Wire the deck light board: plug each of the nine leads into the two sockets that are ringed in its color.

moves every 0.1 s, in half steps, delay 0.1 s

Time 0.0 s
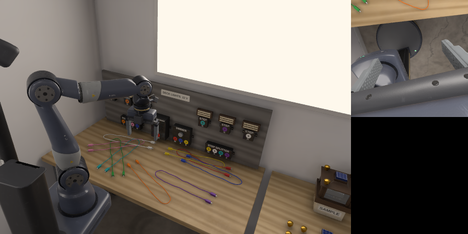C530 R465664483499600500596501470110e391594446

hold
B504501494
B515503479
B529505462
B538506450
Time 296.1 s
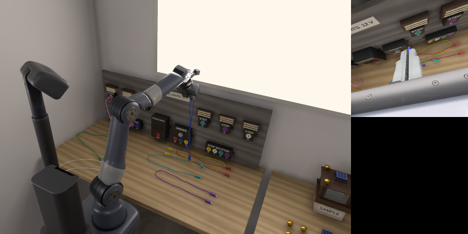C530 R524657568531579553587500450002e449628477

R441500489
R413500485
R398500481498500502500
R388500479
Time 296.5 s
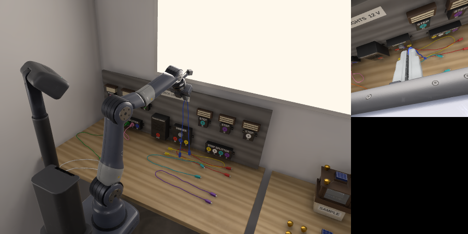C530 R510658566531579553587500450002e438624469

R386502479
R386502479500500502500
R387502481497500503500
R387504483
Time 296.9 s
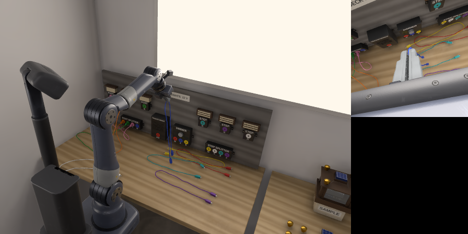C530 R485658561531580552586500450002e428623455

R388512486497500503500
R387522491497502503500
R392534499497504503500
R405554502495508505500
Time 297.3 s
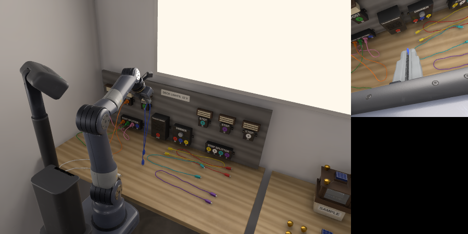C530 R461662559531581550586500448002e427624447

R423574497492510507500
R464590480492512507500
R505596460490512508500
R531596445490512508500
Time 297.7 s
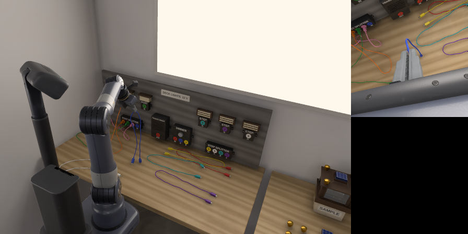C530 R448679556531585543581500441002e429624446

R544590440490510508500
R549584435490508508500
R552582432490508508500
R552580432490508508500
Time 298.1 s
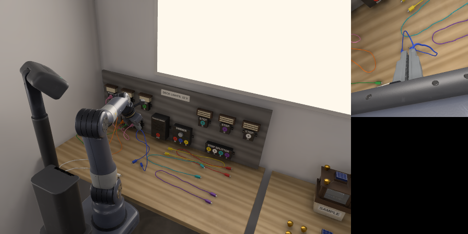C530 R457699542528589535577500436002e426624442

R552580434490506508500
R552580434490506508500
R552580432490506508500
R552580432490506508500
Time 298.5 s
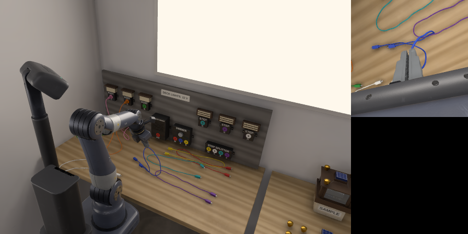C530 R468717528524593527573501432002e423624444

R552580432488508508500
R556578432488508508500
R558576433488508510500
R562574432487508512500
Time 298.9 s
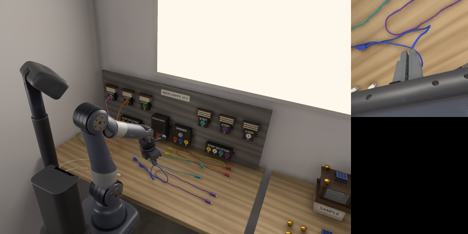C530 R480734513518597518570500428002e428623455

R565572430487508512500
R566570433487510512500
R566568433487510513500
R566566435487508513500
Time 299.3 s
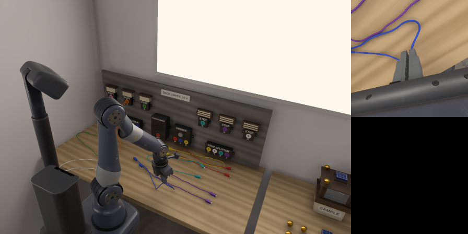C530 R493749498509599509565501424002e447626467

R560560440487508512500
R547548453490506508500
R534534467492504507521
R518516482
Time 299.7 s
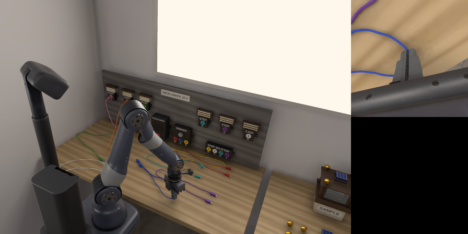C530 R504761487501600501560500420002e464631470

hold
hold
R500498502
R500484502
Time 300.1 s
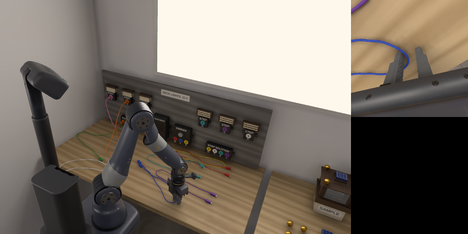C530 R506762485500600500560500420023e465632470

R500468500
R500452500
R500444500
R500448500
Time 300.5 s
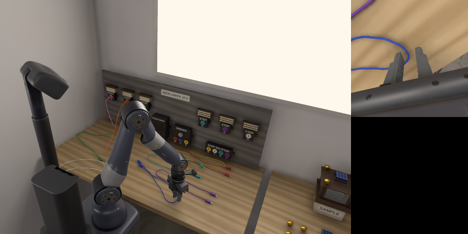C530 R506755485500600500560500420023e457628467

R500458500
R500476500
hold
hold
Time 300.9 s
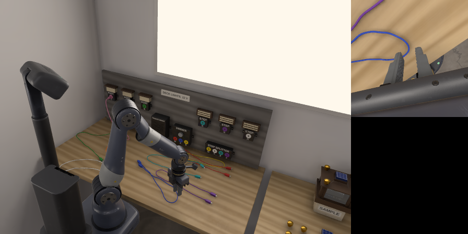C530 R506747485500600500560500420023e453627465

hold
hold
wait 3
R499496531503482497507
R498492563506460493519
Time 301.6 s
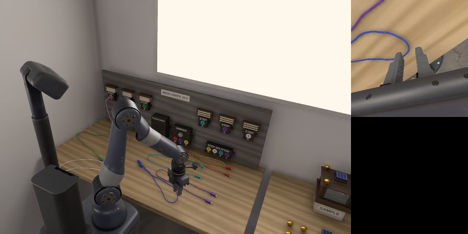C530 R506747488501600501564500423026e452627466

R496486591510442492500
R492482609512432492520
R490482619514426493500
R490482621516424493514
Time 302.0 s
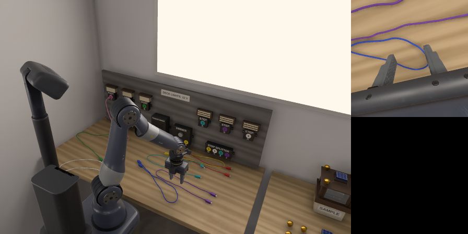C530 R505744510504599510593500462055e452627471

R491484623517422496500
R489488623516424500512
R488496620512428503500
R486502620510430502509
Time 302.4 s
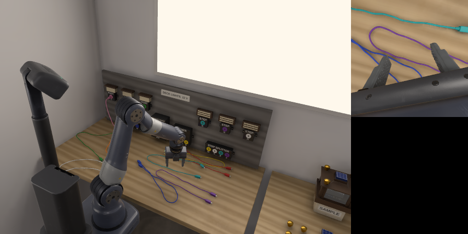C530 R503742537496598521598500518076e457631481

R486510620508432502500
R484516617506436501507
R485520613503438503500
R487520614502438502507
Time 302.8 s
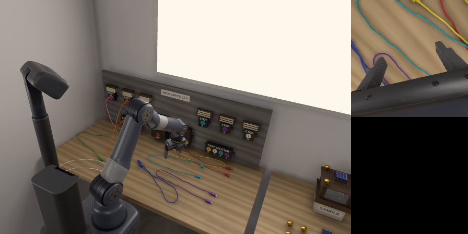C530 R499745563483597520577500563090e464641498

R489520606502444500500
R489518596504448501503
R490514574504458501500
R492510554502470500500
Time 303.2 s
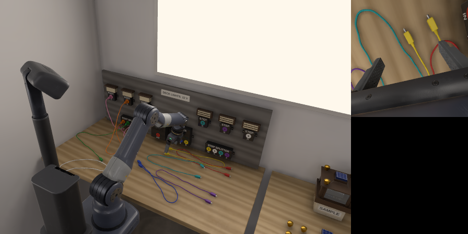C530 R497749583476596513547500588100e468655514

R496504528500484500500
hold
hold
R500498498502502500500
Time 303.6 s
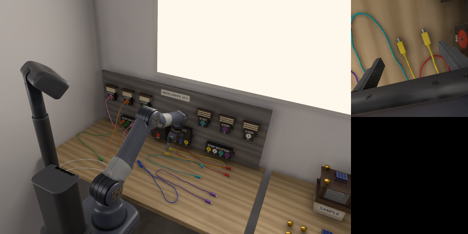C530 R497750587475596511541500591100e469659517

R500498498
R500500500500500500490
R495516505500496498500
R491532512499494496485
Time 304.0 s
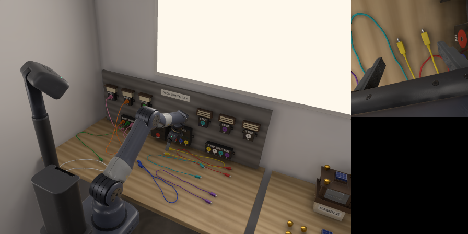C530 R497751588475596511540500592090e469659517

R488544516499494496500
R491548514499494496500
R494542507
R498530502
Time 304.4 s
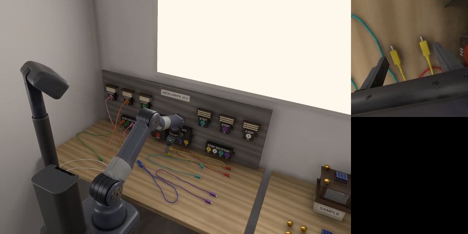C530 R495761591478597509536500593082e469665522

R498514498
R498504498
hold
R500498500500500500460
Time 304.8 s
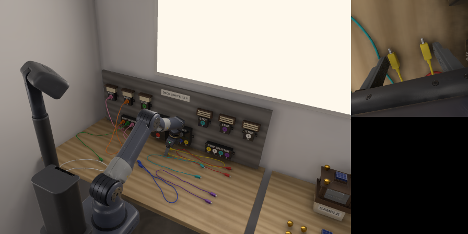C530 R495763591478597509536500593082e469666522

R500498498500500500460
R500498498500500500460
R500498498500500500460
R498498498500500500460
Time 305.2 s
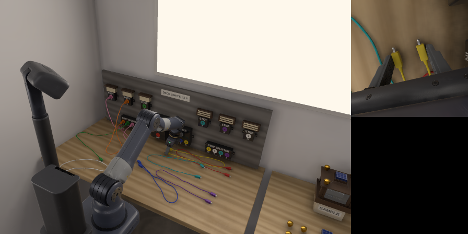C530 R495763591478597509536500593051e469666523

R498498498500500500460
R500498498500500500460
R500498498500500500467
hold
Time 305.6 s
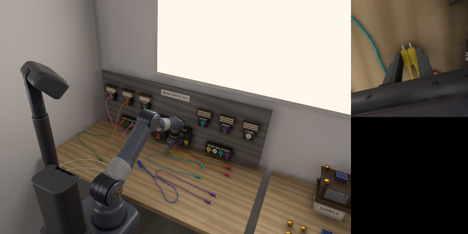C530 R495763591478597509536500593025e469666522

hold
hold
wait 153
R482486500
R463472502
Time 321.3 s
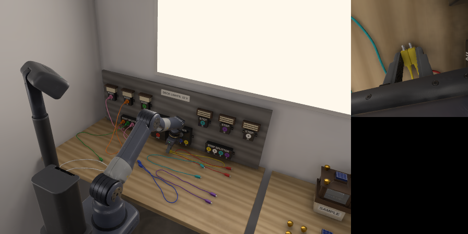C530 R493762591477597509536500593025e468665522

R446462504
R436456504
R429454505
R428454502
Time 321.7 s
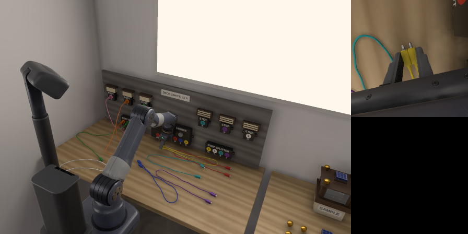C530 R480753592478597509536500593025e460657520

R428454500
R430452501
R435446498
R440440495
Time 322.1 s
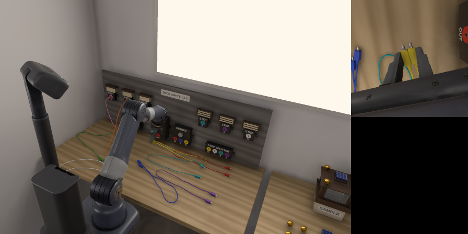C530 R465743593478597509536500593025e451649516

R446432492
R451428489
R457426489
R462426487
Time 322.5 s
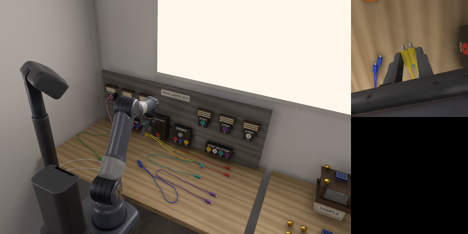C530 R454728591478597509536500593025e445642510

R462424485
R462426485
R462428485
R466432486
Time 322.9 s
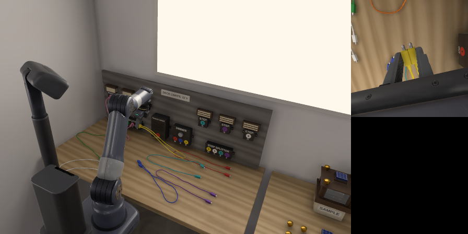C530 R445712588478597509536500593025e440637503

R472444490
R481462492
R491482496
R498492498
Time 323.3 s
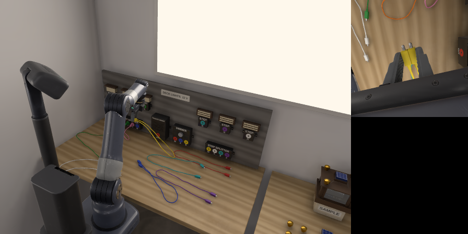C530 R441704587478597509536500593025e438635500

R500498498
R500498498502500500500
hold
hold
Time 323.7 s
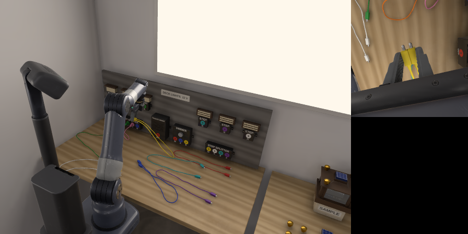C530 R441703587478597509536500593025e438635500

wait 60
R501472486500504500500
R502442472500510500500
R504416462500516500500
R506404454500518500500
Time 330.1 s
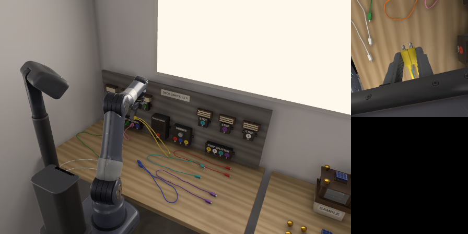C530 R441695583478597510541500591025e437632494

R508400446500524500500
R512408437500532502500
R524430421500548502500
R535454407500562500500
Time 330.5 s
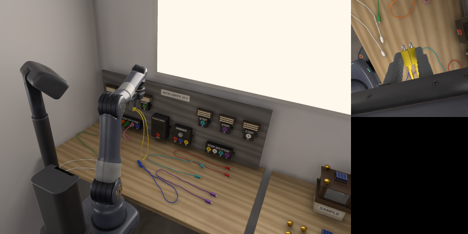C530 R443675571481597515560500580025e434626478

R542478401500570500500
R546492395500576502500
R548498394500578502500
R548500394498578500500
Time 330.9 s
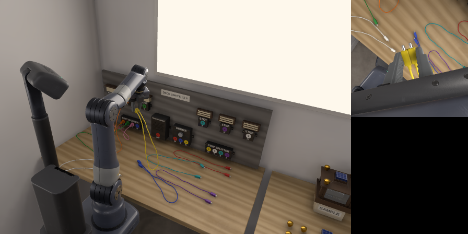C530 R452671549491597524593500537025e428623454

R550500394498578500500
R552502395498580500500
R555512398498584500500
R561524401498586500500
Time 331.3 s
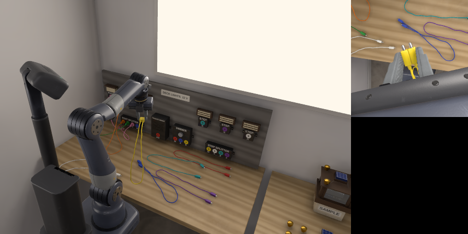C530 R463672526505597524597500477025e418626438

R567538410500588500500
R571550419500590500500
R574558426498586502500
R577564431498578502500
